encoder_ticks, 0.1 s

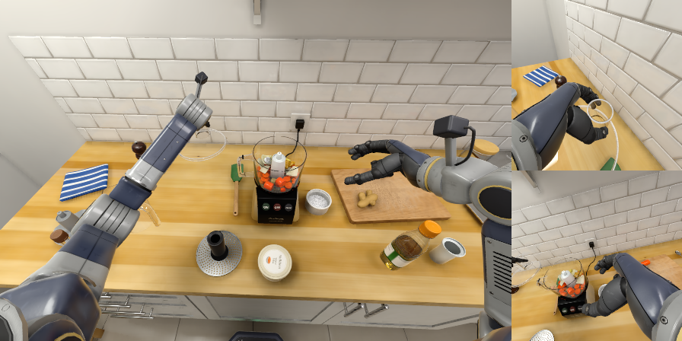R joints 69 50 -47 128 63 -87 68, 448 -204 330, 28 69 -67, 93 -38 0, 75, tips 15 2 124, 23 91 126, 6 91 125, -10 40 66, -22 39 59. L joints 21 64 -51 69 5 -82 113, 729 224 247, 64 -23 -74, -30 -95 4, 46, tips 14 -15 124, 23 -76 126, 6 -77 126, -10 -43 56, -22 -42 51. Torso joints 694. Base. Head 2 46. Camera 115 2 656, 69 2 -72, 4 -100 0
2836,2619,1517,3507,2762,1062,2821,75,15,2,124,23,91,126,6,91,125,-10,40,66,-22,39,59,2285,2776,1468,2835,2102,1114,3334,46,14,-15,124,23,-76,126,6,-77,126,-10,-43,56,-22,-42,51,694,0,0,2048,2071,2572

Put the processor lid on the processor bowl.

2835,2621,1519,3508,2764,1061,2822,75,15,2,124,23,92,126,6,92,125,-10,40,66,-21,39,59,2228,2841,1481,2838,2111,1007,3360,31,17,-45,117,22,-61,123,5,-61,121,-11,-44,55,-21,-41,51,693,0,0,2048,2072,2572
